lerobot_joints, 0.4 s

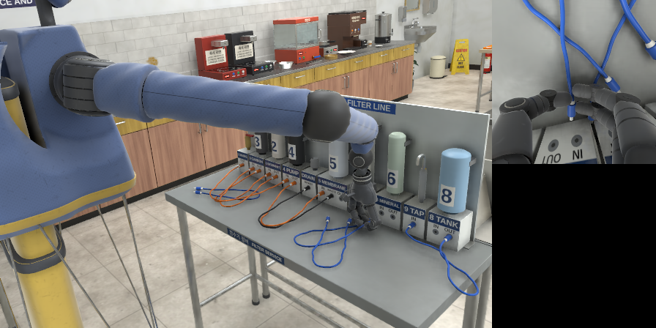R joints 78 51 -100 82 -65 -8 46, 829 -468 17, 9 -1 -100, 27 96 1, 1, tips 0 -15 158, 15 6 160, -15 12 159. Torso joints 863. Camera -224 -1323 788, 52 77 -36, 81 -59 -8
{"j1.pos": 78.1, "j2.pos": 51.3, "j3.pos": -100.4, "j4.pos": 81.8, "j5.pos": -64.9, "j6.pos": -8.3, "j7.pos": 45.7, "grip.pos": 1, "thumb_x.pos": 0.0, "thumb_y.pos": -14.6, "thumb_z.pos": 157.8, "index_x.pos": 15.2, "index_y.pos": 6.1, "index_z.pos": 159.8, "middle_x.pos": -15.2, "middle_y.pos": 12.4, "middle_z.pos": 159.4, "t1.pos": 862.7}

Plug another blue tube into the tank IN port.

{"j1.pos": 80.4, "j2.pos": 61.1, "j3.pos": -101.2, "j4.pos": 94.3, "j5.pos": -55.2, "j6.pos": -22.1, "j7.pos": 39.8, "grip.pos": 0, "thumb_x.pos": 0.0, "thumb_y.pos": -9.5, "thumb_z.pos": 155.4, "index_x.pos": 15.2, "index_y.pos": 1.4, "index_z.pos": 157.4, "middle_x.pos": -15.2, "middle_y.pos": 8.5, "middle_z.pos": 157.8, "t1.pos": 862.8}
